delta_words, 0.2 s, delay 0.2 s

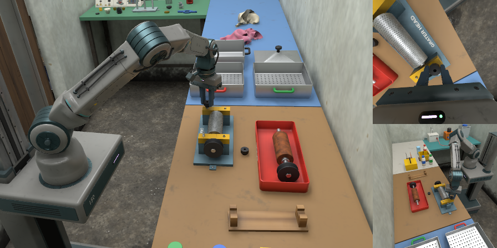R 46 683 1181, 1 100 0, -79 1 62, 28. Camera 1647, -3 55 83, 100 5 0

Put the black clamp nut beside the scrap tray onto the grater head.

R down 5 near 1 tipaway 1 cw 35 close 28
